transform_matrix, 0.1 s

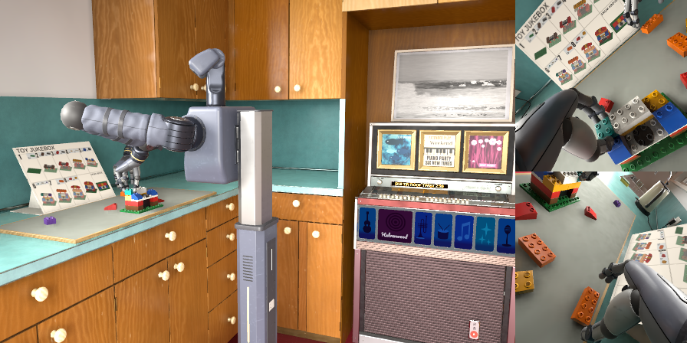R 661 -202 68, 0 0 -100, -11 99 0, 85, tips 15 -3 124, 24 97 126, 6 97 125, -10 40 66, -22 39 60. L 413 63 100, 0 0 -100, -100 3 0, 26, tips 15 -25 124, 24 -67 125, 6 -66 125, -10 -43 56, -22 -42 51. Base. Camera -809 1490 413, 42 -90 -13, -91 -42 -1
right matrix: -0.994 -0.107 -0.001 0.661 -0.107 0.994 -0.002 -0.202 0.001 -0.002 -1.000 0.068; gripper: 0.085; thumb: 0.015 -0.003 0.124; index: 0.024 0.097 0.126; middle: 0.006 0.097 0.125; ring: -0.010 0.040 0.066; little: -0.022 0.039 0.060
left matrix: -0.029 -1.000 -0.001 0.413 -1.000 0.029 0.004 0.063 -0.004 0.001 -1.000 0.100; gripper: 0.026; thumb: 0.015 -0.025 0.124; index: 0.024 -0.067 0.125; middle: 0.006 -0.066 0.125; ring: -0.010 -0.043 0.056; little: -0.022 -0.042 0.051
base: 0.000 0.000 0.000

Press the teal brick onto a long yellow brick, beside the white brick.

right matrix: -0.994 -0.105 -0.001 0.662 -0.105 0.994 -0.003 -0.202 0.002 -0.003 -1.000 0.068; index: 0.023 0.097 0.125; middle: 0.006 0.096 0.125; little: -0.021 0.039 0.060
left matrix: -0.030 -1.000 -0.003 0.413 -1.000 0.030 0.005 0.063 -0.005 0.003 -1.000 0.099; gripper: 0.027; thumb: 0.015 -0.023 0.124; index: 0.024 -0.068 0.125; middle: 0.006 -0.067 0.125; ring: -0.010 -0.044 0.056; little: -0.021 -0.042 0.051
